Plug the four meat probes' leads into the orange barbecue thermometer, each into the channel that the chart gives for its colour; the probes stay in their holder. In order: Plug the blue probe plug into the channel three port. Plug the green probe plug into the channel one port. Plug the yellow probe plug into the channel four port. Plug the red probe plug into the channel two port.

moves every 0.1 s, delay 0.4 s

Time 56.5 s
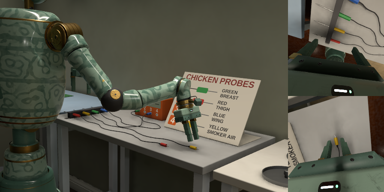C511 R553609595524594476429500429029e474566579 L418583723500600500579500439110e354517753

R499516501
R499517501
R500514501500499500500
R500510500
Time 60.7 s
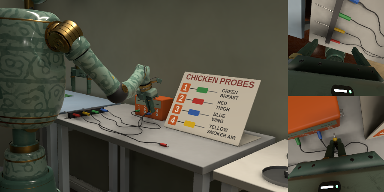C511 R513607706524595522568500427012e474567627 L418583723500600500579500439110e354517753

hold
hold
R502500501499500501500
R503500503
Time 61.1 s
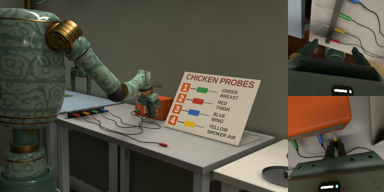C511 R514613708523594524571500429012e474566629 L419583723500600500579500439110e354517753

R505499505499500501500
R506499506
hold
hold
hold
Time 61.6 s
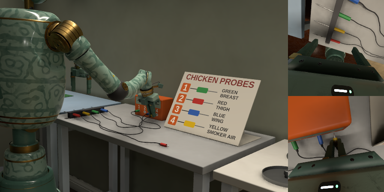C511 R515613709523595523571500429012e474565630 L418583723500600500579500439110e354517753

R504499503
R507499506
R507499507
R508499507
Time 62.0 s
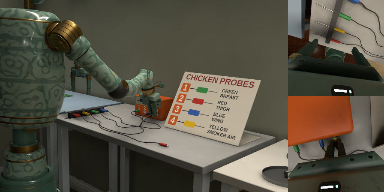C511 R516613710522595522571500429012e475564633 L418583723500600500579500439110e354517753

R507499506
hold
R502499501
R499499499
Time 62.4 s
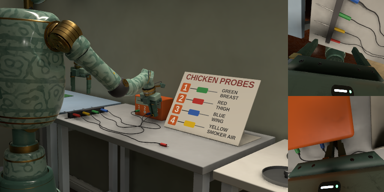C511 R517613712521595521571500429012e475562635 L418583723500600500579500439110e354517753

R499499498
hold
R499499499
hold
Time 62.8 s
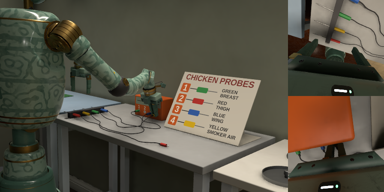C511 R517613712521595521571500429012e475562635 L418583723500600500579500439110e354517753

R499499499500500500516
hold
hold
hold
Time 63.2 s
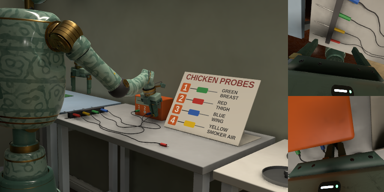C511 R517613712522595522570500429012e475563634 L419583723500600500579500439110e354517754

R500498499
R498490496500503500500
R497480492500506500500
R497476484500509500500
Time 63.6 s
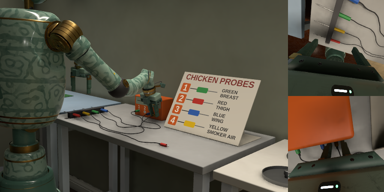C511 R517613712522595522570500429028e475563634 L418583723500600500579500439110e354517753

R498477476500513500500
R500484469500516500500e499509481
R502492464499517500500
R503497458499518500500
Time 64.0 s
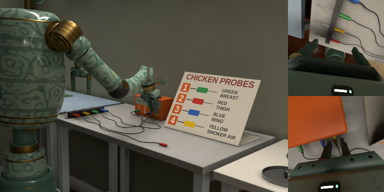C511 R516607709523595521566500425028e475564633 L418583723500600500579500439110e354517753

R503499455499519500500
R504499453499518500500
R503499452500518500500
R503500452500518500500
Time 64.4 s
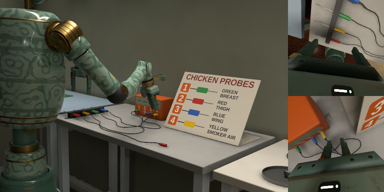C511 R517601695528595515547500412028e474568625 L418583723500600500579500439110e354517753

R503502451499519500500
R503503451499519500500
R503503453499518500500e489506476
R502504454499518500500e489505478
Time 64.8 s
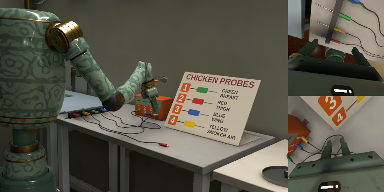C511 R519601675531595507521501402028e471573613 L418583723500600500579500439110e354517753

R502505455499519500500e488505480
R502505455499519499500
R502506455499518499500
R502507454499518500500
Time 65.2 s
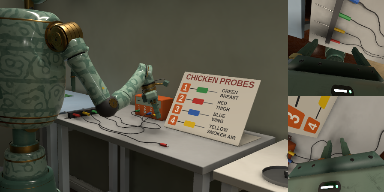C511 R520602655532595498494500400028e466577602 L418583723500600500579500439110e354517753

R502507454499518500500
R501507455500518500500
R501507454500518500500e489500481
R501507455499518500500e491499482
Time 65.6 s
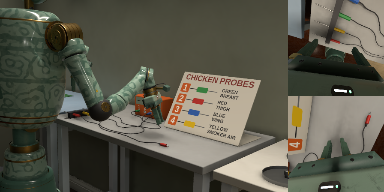C511 R522604635532594489467500406028e460579592 L418583723500600500579500439110e354517753

R502506459499517500500
R501505469499513500500
R500503478499508499500
R500501489500504499500
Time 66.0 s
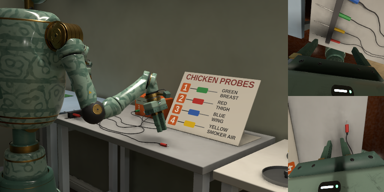C511 R523607615527594481443500418028e455579584 L418583723500600500579500439110e354517753

R500500496
hold
hold
R500506501500498500500
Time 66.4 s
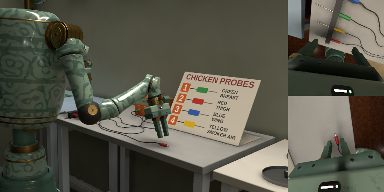C511 R523609603524594476430500429028e452579580 L418583723500600500579500439110e354517753

R499512501500495500500
R499516501500495500500
R499517501500497500500
R500515501500498500500
R500510500
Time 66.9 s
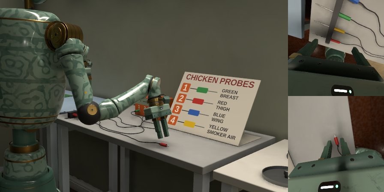C511 R524610603525594476430500429028e452579578 L418583723500600500579500439110e354517753

R499505500
hold
hold
R499502500500500500473
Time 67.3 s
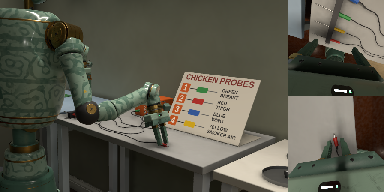C511 R523617603526594477434500425028e451577575 L418583723500600500579500439110e354517753

hold
hold
hold
hold
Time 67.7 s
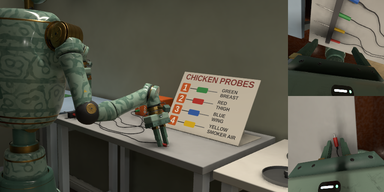C511 R523618603526594477434500425028e451577575 L418583723500600500579500439110e354517753

hold
R501492504501498500500
R500481509501495500500e504499501
R497470518500492500500
R494465526499490500500
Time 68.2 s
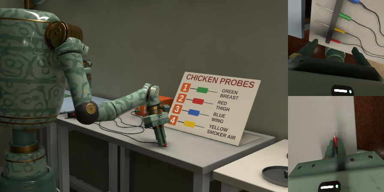C511 R523618603526594477434499425012e451577575 L418583723500600500579500439110e354517753

R493472531500487500500
R493482534500485501500
R492490539500484501500
R491494544500483500500e508501515
